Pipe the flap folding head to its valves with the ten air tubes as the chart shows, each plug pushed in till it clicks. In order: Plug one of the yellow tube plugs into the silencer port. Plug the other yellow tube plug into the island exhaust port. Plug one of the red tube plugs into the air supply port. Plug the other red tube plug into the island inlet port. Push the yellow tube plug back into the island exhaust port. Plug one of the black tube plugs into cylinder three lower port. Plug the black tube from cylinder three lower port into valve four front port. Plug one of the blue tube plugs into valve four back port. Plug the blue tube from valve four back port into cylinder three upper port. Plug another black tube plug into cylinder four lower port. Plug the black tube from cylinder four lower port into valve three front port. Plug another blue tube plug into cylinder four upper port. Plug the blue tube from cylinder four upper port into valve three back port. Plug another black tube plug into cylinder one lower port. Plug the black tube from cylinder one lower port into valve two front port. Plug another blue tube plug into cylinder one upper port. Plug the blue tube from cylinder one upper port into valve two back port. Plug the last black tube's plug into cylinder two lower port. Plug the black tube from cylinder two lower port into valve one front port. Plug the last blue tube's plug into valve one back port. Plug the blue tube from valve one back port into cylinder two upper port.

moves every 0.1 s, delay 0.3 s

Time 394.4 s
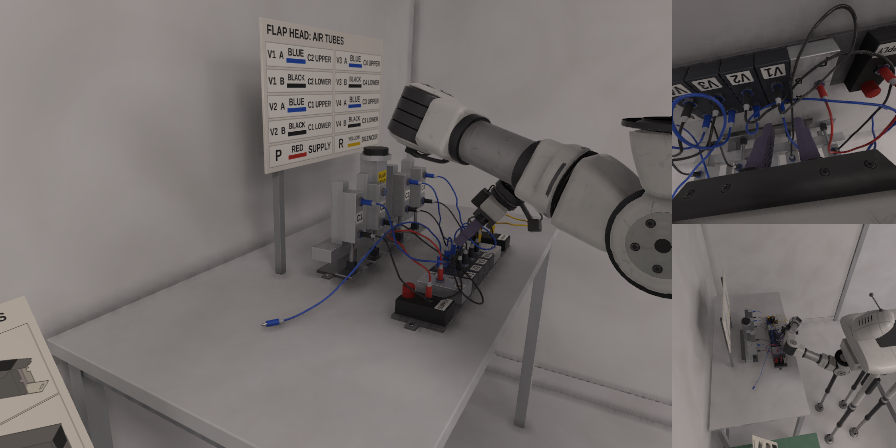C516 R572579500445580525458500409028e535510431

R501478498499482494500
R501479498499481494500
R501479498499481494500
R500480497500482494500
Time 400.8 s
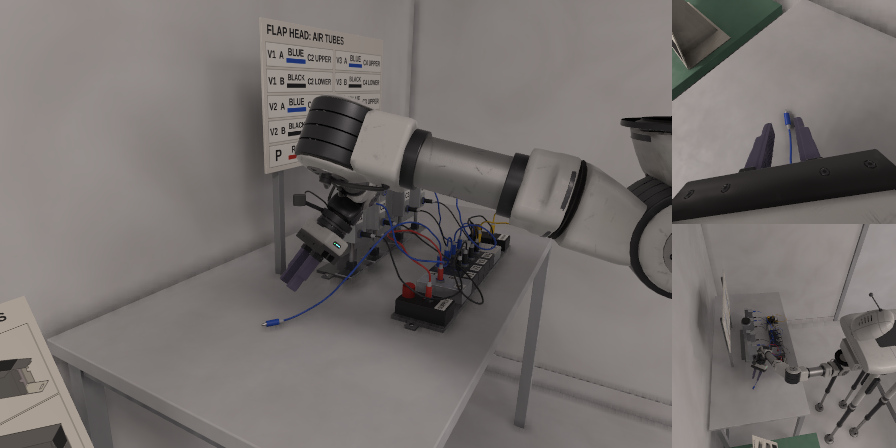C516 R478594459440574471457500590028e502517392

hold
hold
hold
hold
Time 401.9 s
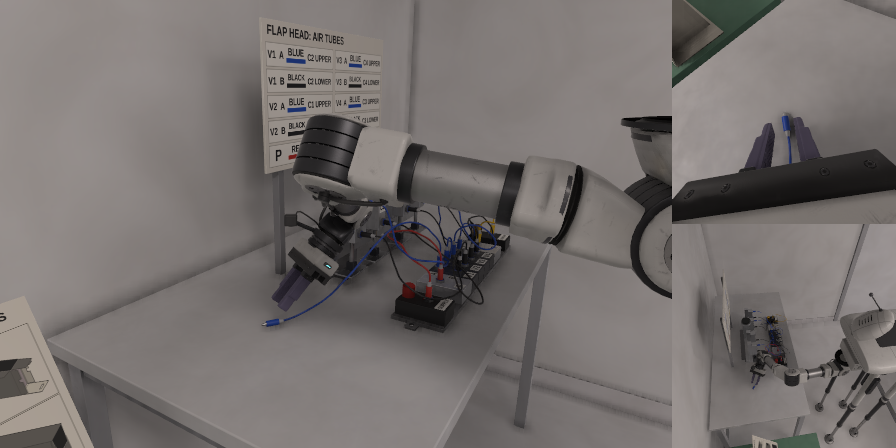C516 R473603457439574472459500591028e501522391

R500506500
hold
hold
R500501500500500499482
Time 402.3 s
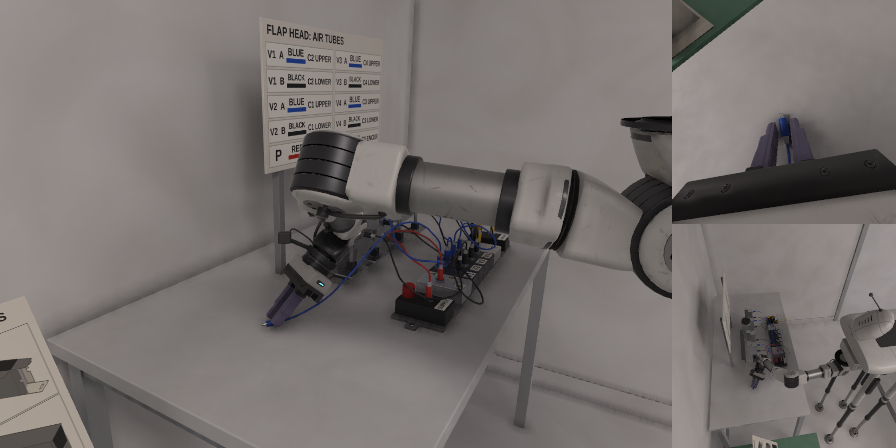C516 R471609456439574473460500592018e501525392

hold
hold
R500501500500500500500
hold
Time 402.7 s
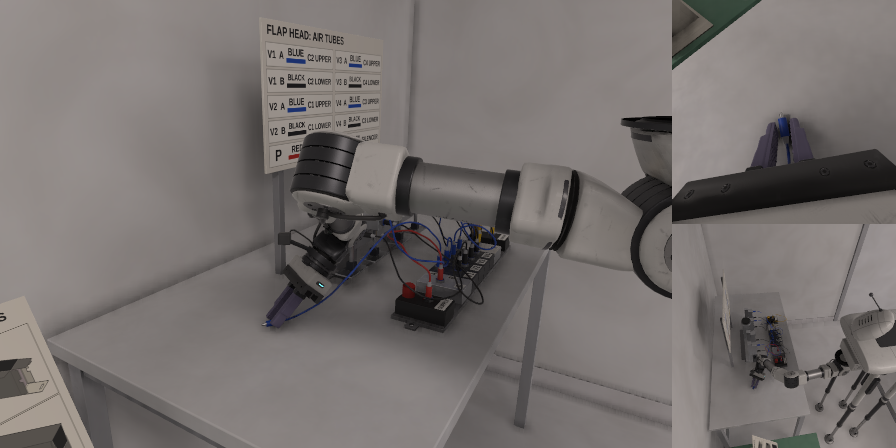C516 R471609456439574473460500592018e501525391

hold
R501495499
R501484500
R499469500
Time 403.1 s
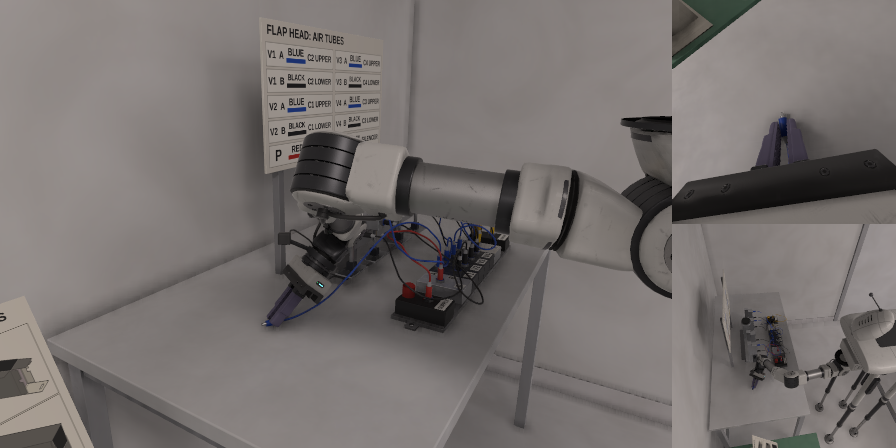C516 R471609457439574473460500592010e501525391

R499455500
R500460500
R500480500
hold
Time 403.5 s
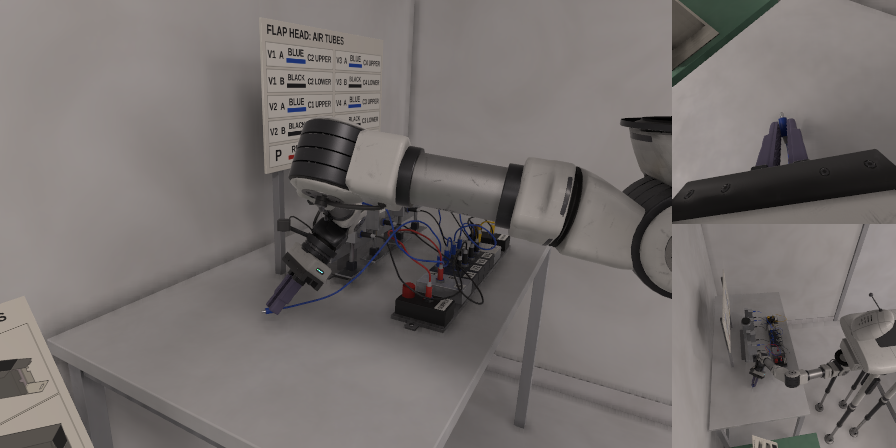C516 R471600456439574473460500592010e501521390

hold
hold
hold
R505487504500503500500
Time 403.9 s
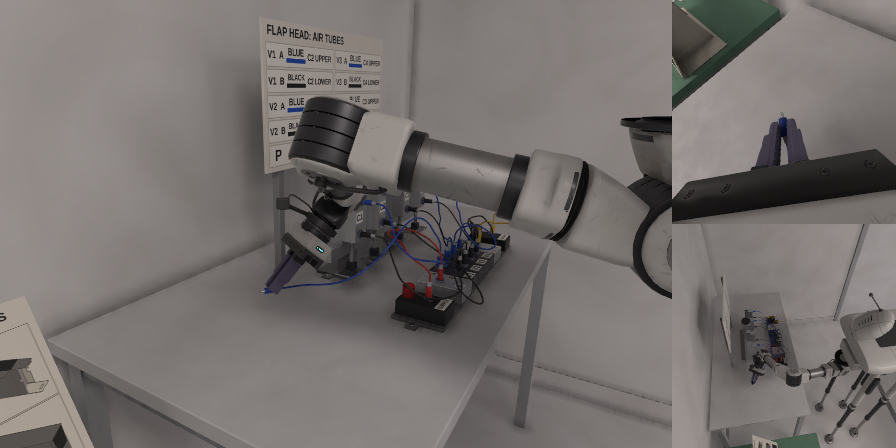C516 R471592456439574473460500592010e501515388

R510474509500506500500
R515461512500509500500
R517454514500511500500
R519450516500512500500
R520451517500512500500e506479496
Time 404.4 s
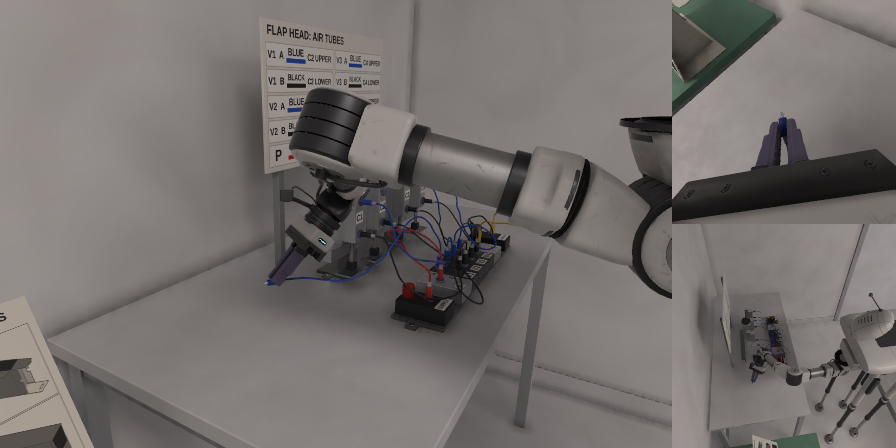C516 R473586458438574476464500593010e502511388

R521452518500512500500e504487497
R523454519500512500500e506487500
R528459523500513500500e506492506
R534466527500513500500e505499513
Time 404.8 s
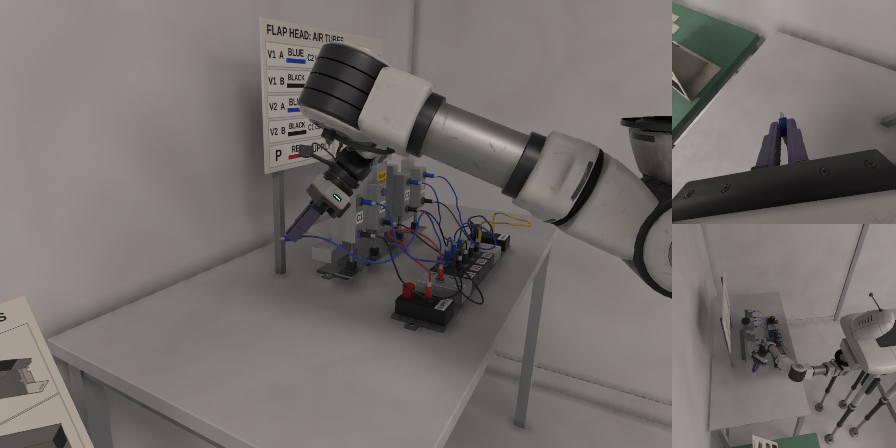C516 R483563466434574489483500599010e505499385

R538476530500513500500e507500519
R541484533500513500500
R544491534500513500500
R545497534500513500500
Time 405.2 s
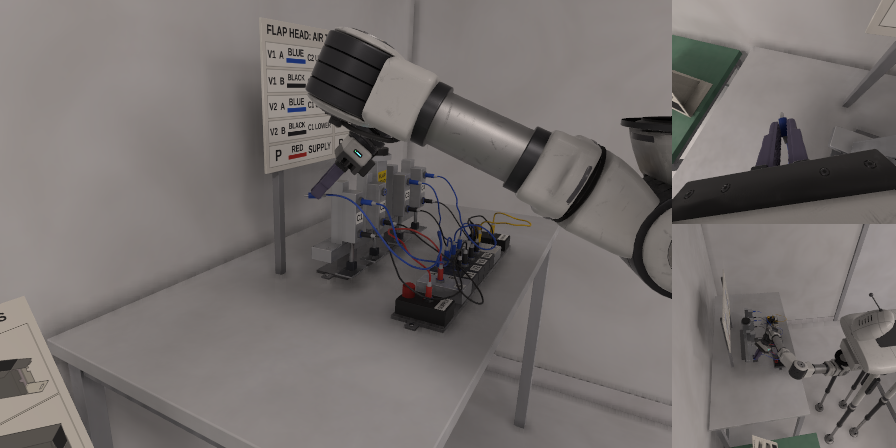C516 R496547476433575502502500600010e508497390

R545502534501513500500
R545506534501513500500
R545510533500512500500
R544515533500512500500
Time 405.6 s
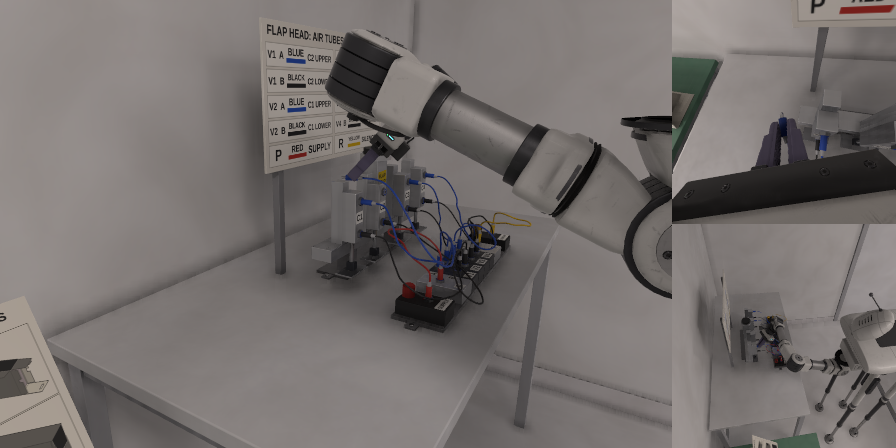C516 R515543491435574514522500598010e514497402

R542521532500512500500
R538525530500512500500
R528525528501510500500
R516521527501508500500
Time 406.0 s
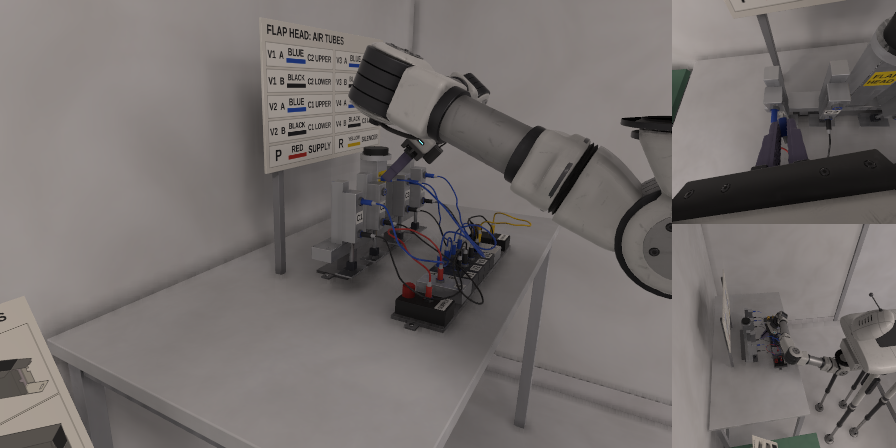C516 R534549505438574526539500592010e522501415

R501512520500505500500
R491504512
R491500505
hold
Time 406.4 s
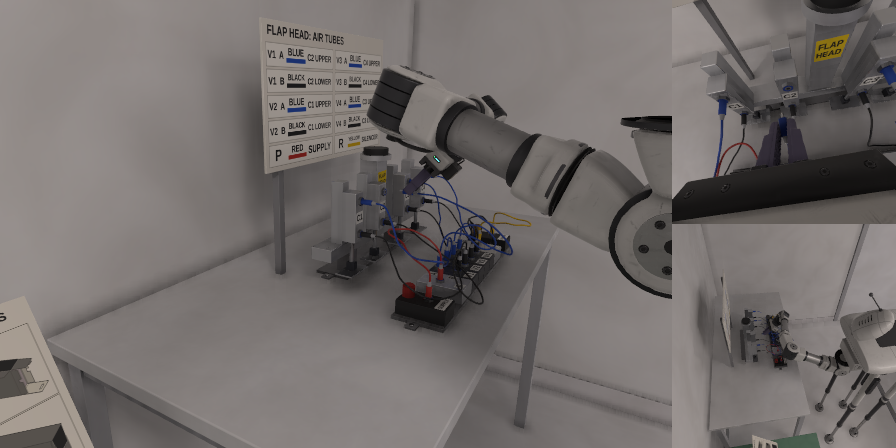C516 R545558517442574534551501586010e527506423

hold
R500500500
hold
hold
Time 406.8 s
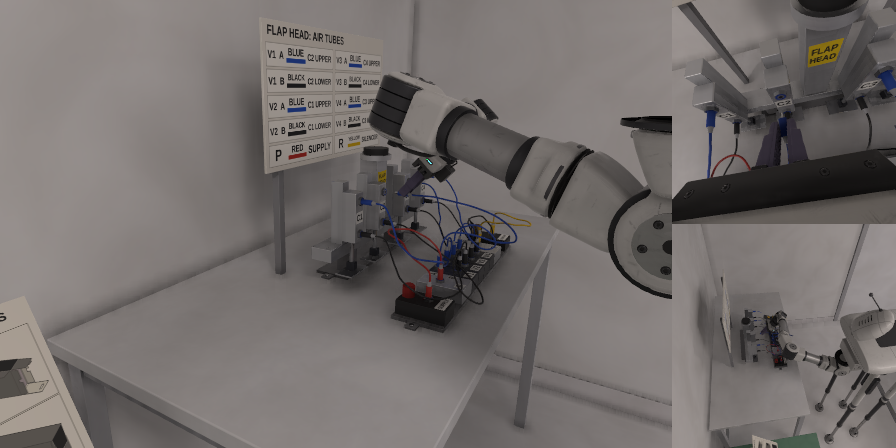C516 R542559519443574534552500586010e526507423

hold
R497501503500501499500
R493501505499501498500
R490501507
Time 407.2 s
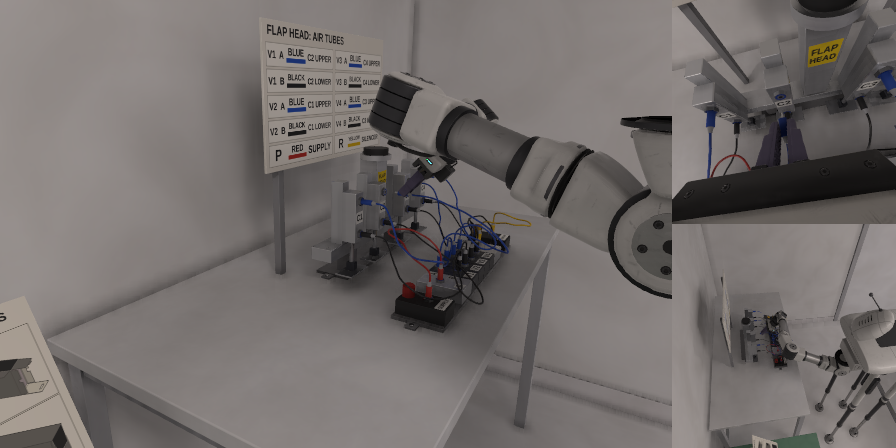C516 R542559519443574534552500586010e526507423

R490501507500500499500
R491501506
R493500504
R494500504
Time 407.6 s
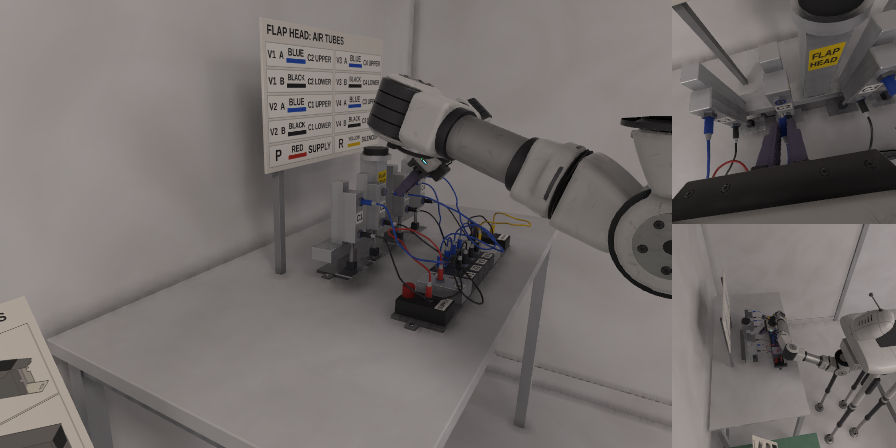C516 R539559521444576534553500585010e526508423

R495500503
R496500502
R497500501500500500500
hold
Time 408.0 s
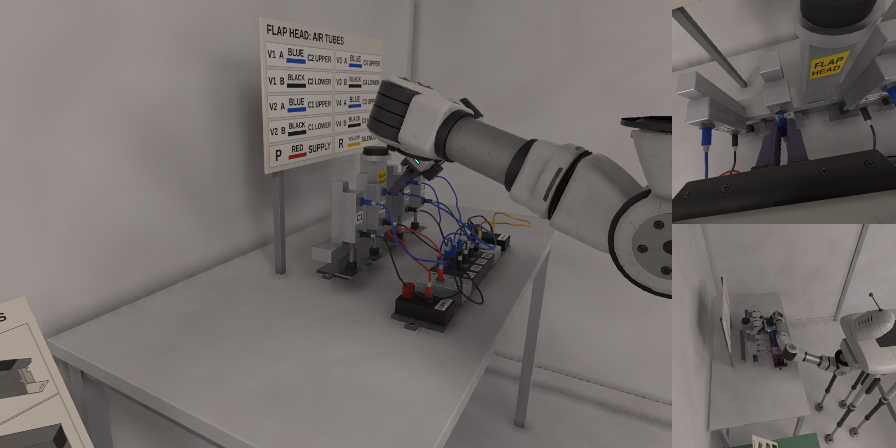C516 R536559523445576534553500585010e526509423

hold
R495501502
R493501504
R491501505
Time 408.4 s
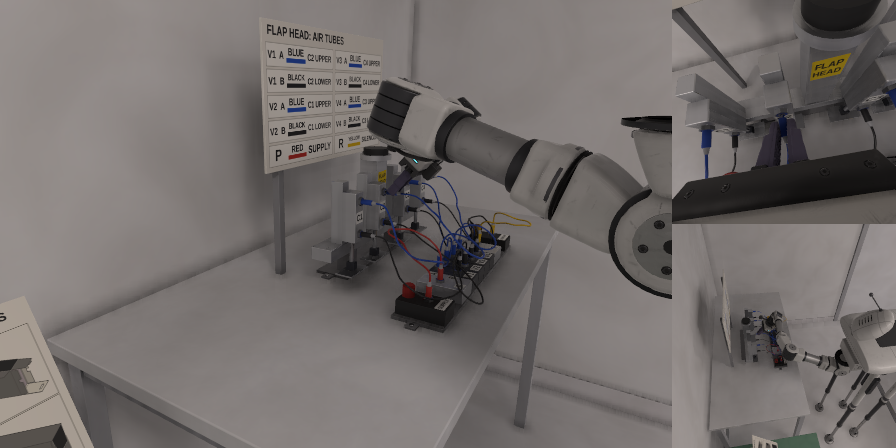C516 R536559523445576534553500585010e526509423

R490501505
R492501505
R492500504
hold
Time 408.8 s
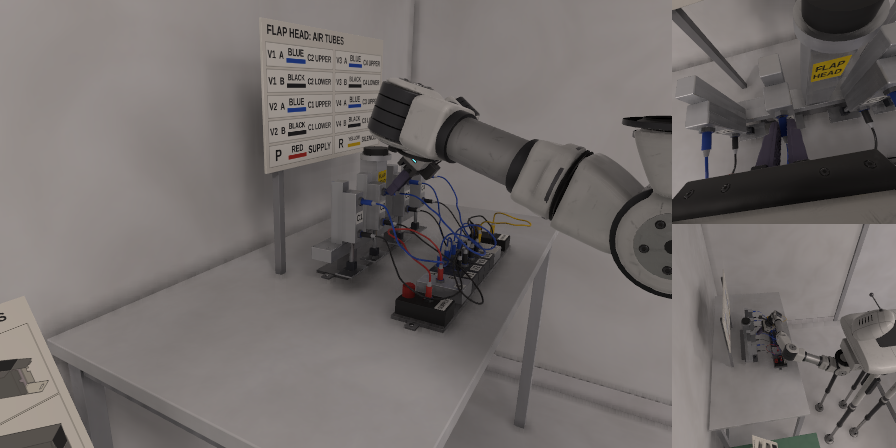C516 R535559524446577534553500585010e526509423

hold
R495501503
R498501501
R499501500
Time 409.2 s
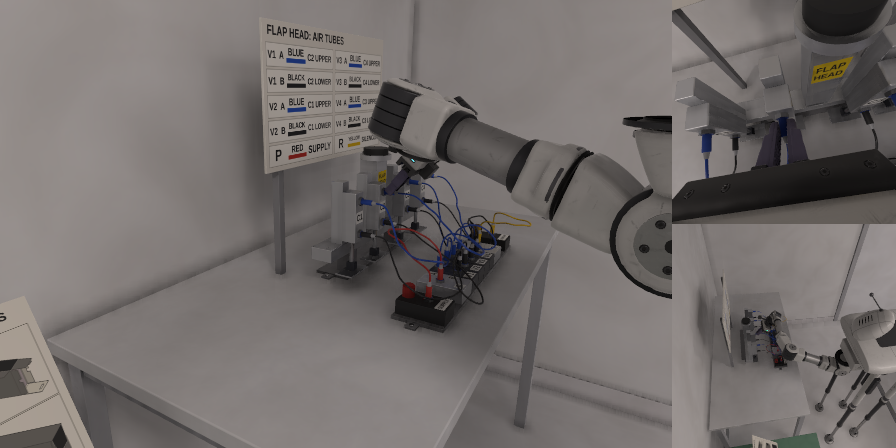C516 R535559524446577533553500585010e526509424

R500500499
R500500499
hold
hold
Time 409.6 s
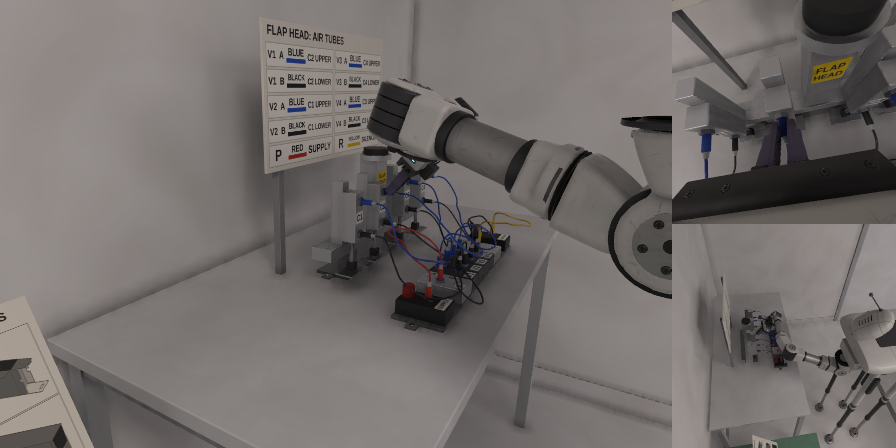C516 R535559524445576534553500585010e526509423

R500500499500500500518
R499500500
hold
hold
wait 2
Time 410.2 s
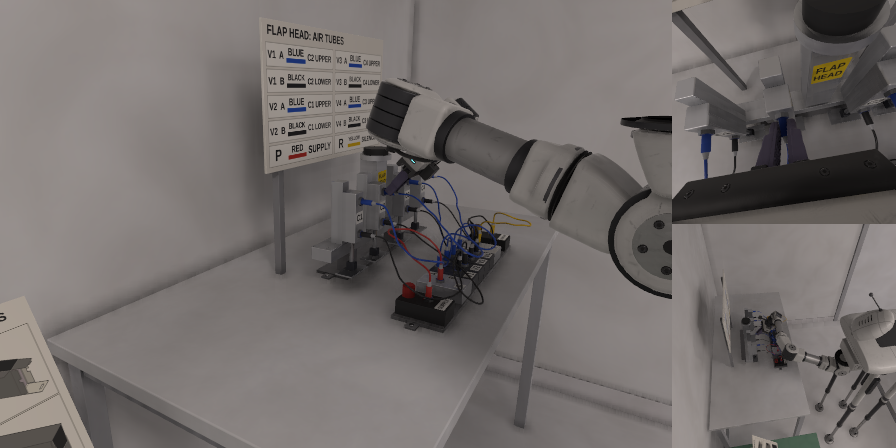C516 R534559524445576535553500585024e526509423

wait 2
R505494497
R512487493
R523479486
R534476481
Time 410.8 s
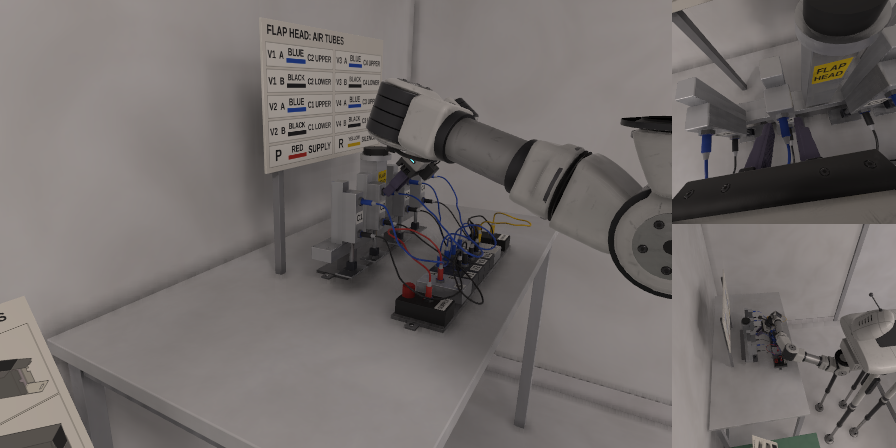C516 R535559524445576535553500585028e526508423

R542482479
R547492479
R549498480
R550500483499500500500
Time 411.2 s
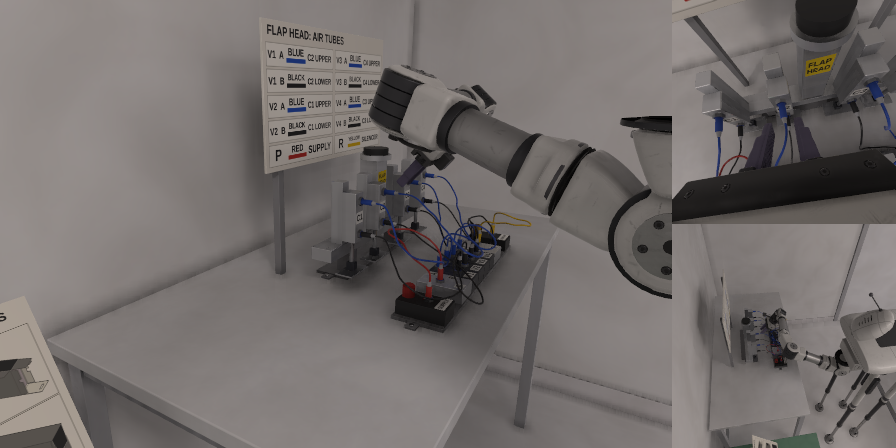C516 R546550517445576535553499585028e528502422

R552500489
R552500497499500500540
R551500509499500500540
R547501518500500500540
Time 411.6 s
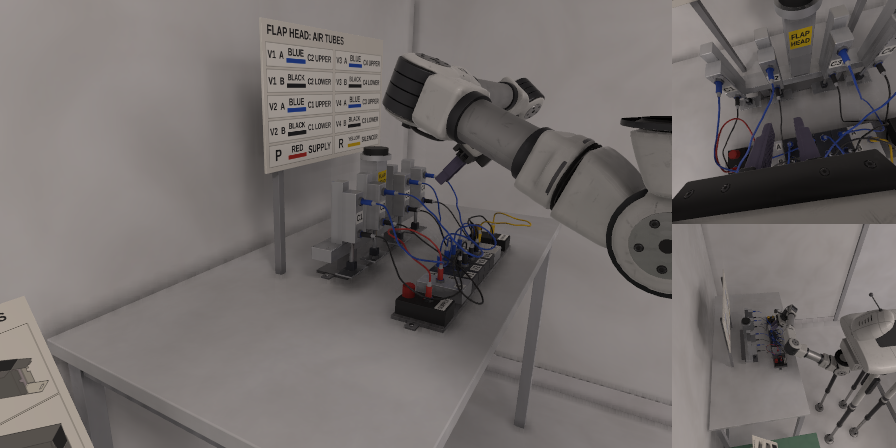C516 R567549509445576535553500585028e536500428

R538501520500500500540
R527500516500500500540
R514500509500500500540
R504500503501500500540
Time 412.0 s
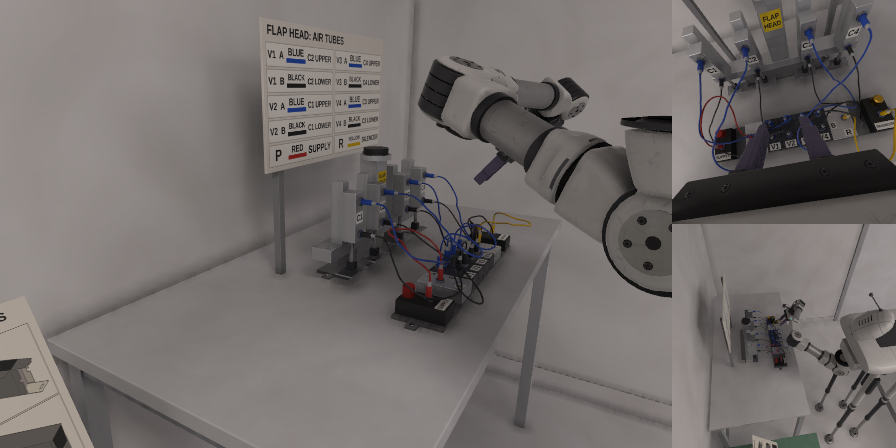C516 R588549514445576534553500585058e552502438

R500500500501500500540
R499500500500500500526
R500500500
hold
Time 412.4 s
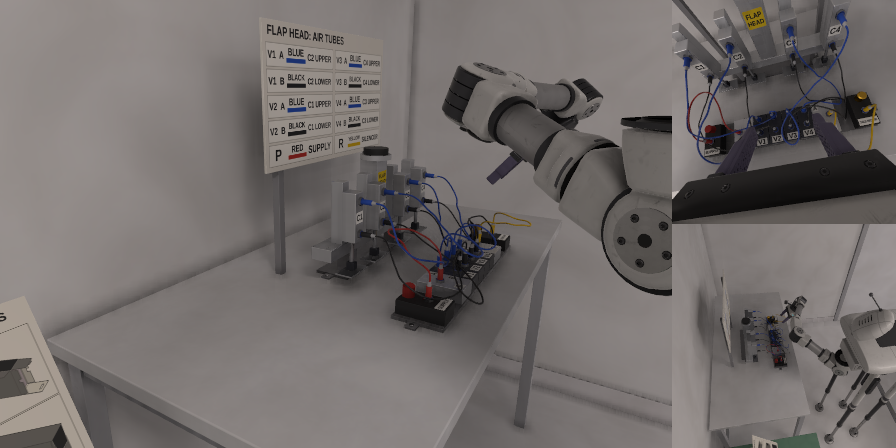C516 R594549517445576534553500585091e556503439

hold
hold
hold
hold
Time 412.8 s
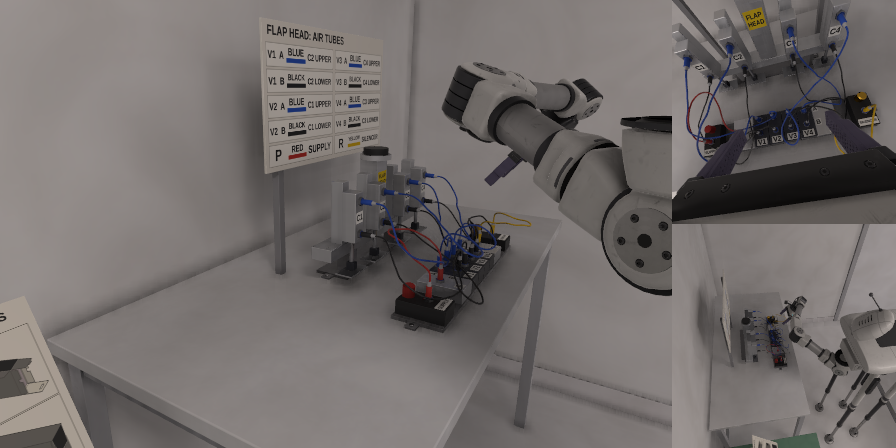C516 R594549517445576534553500585110e556503439

hold
hold
hold
hold
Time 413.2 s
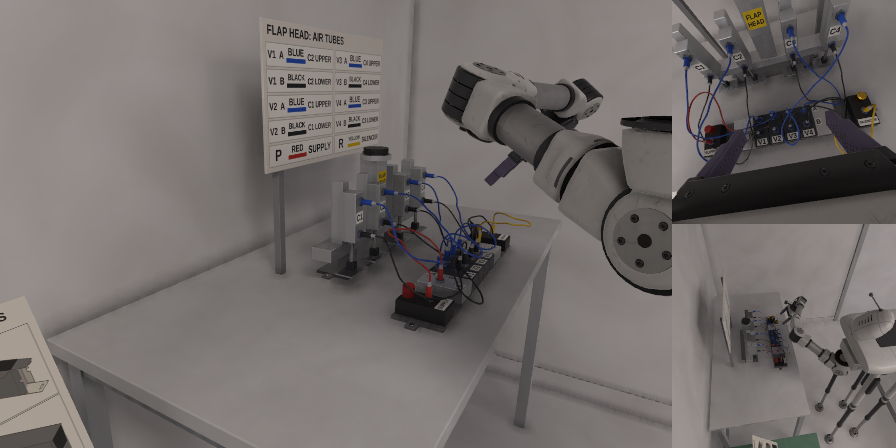C516 R594549517445576534553500585110e556503439

hold
hold
hold
hold
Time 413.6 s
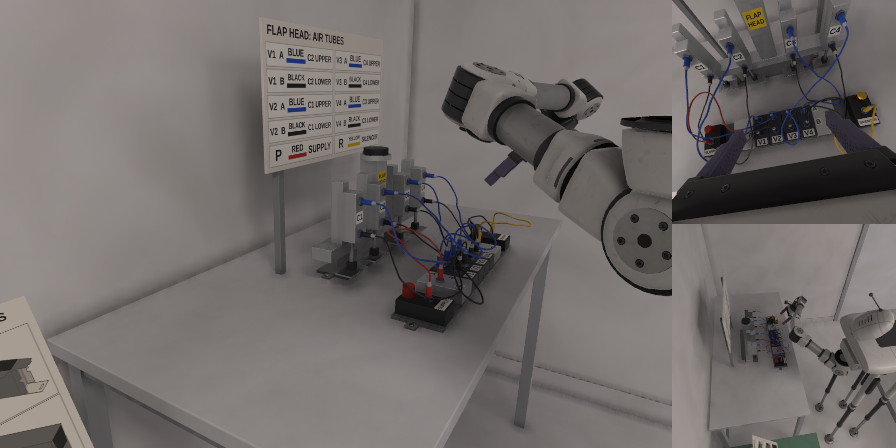C516 R594549517445576534553500585110e556503439

done
